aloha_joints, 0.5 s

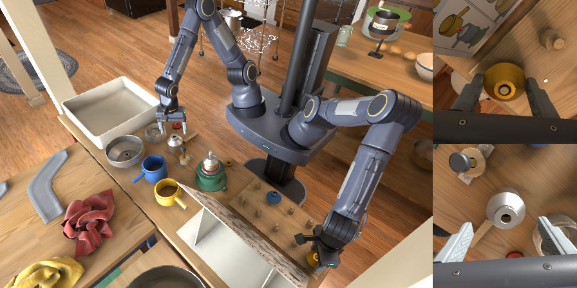R joints -5 26 -12 109 -21 45 -36, 429 -259 892, 0 0 -100, 71 -71 0, 86. L joints 37 36 6 91 -29 45 -63, 438 460 817, 0 0 -100, -76 -64 0, 56. Torso joints 494. Base. Camera 883 454 1670, -49 -49 -72, -70 71 0
[0.650, 0.632, 0.106, 1.587, -0.506, 0.793, -1.106, 0.51, -0.081, 0.453, -0.203, 1.902, -0.373, 0.790, -0.623, 0.78, 0.494, 0.000, 0.000, 0.000]

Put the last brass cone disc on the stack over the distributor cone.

[0.568, 0.507, 0.124, 1.655, -0.488, 0.877, -1.038, 0.47, -0.081, 0.453, -0.203, 1.902, -0.373, 0.790, -0.623, 0.78, 0.494, 0.000, 0.000, 0.000]
